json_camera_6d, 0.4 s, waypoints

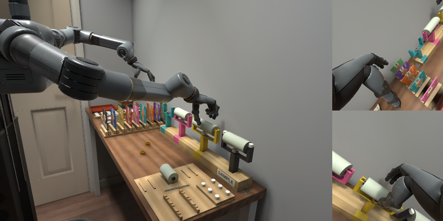R 167 34 900, 21 89 41, 85 -37 37, 54, tips 17 11 124, 27 81 125, 6 82 125, -13 40 66. L -139 -161 1294, -2 96 29, -99 3 -16, 96, tips 17 13 122, 29 -106 123, 6 -107 125, -18 -107 121. Base. Camera 476, 2 -96 -29
{"right": {"position": [0.167, 0.034, 0.900], "rotation": [-0.484, -0.270, 0.832, 0.849, -0.375, 0.372], "gripper": 0.054, "thumb": [0.017, 0.011, 0.124], "index": [0.027, 0.081, 0.125], "middle": [0.006, 0.082, 0.125], "ring": [-0.013, 0.040, 0.066]}, "left": {"position": [-0.139, -0.161, 1.294], "rotation": [0.163, 0.288, -0.944, -0.986, 0.033, -0.161], "gripper": 0.096, "thumb": [0.017, 0.013, 0.122], "index": [0.029, -0.106, 0.123], "middle": [0.006, -0.107, 0.125], "ring": [-0.018, -0.107, 0.121]}, "base": [0.000, 0.000, 0.000]}

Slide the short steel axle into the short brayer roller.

{"right": {"position": [0.167, 0.022, 0.896], "rotation": [-0.484, -0.271, 0.832, 0.850, -0.373, 0.373], "gripper": 0.054, "thumb": [0.017, 0.011, 0.124], "index": [0.027, 0.081, 0.125], "middle": [0.006, 0.082, 0.125], "ring": [-0.013, 0.040, 0.066]}, "left": {"position": [-0.139, -0.162, 1.295], "rotation": [0.172, 0.287, -0.943, -0.985, 0.034, -0.169], "gripper": 0.096, "thumb": [0.017, 0.013, 0.122], "index": [0.029, -0.106, 0.123], "middle": [0.006, -0.107, 0.125], "ring": [-0.018, -0.107, 0.121]}, "base": [0.000, 0.000, 0.000]}
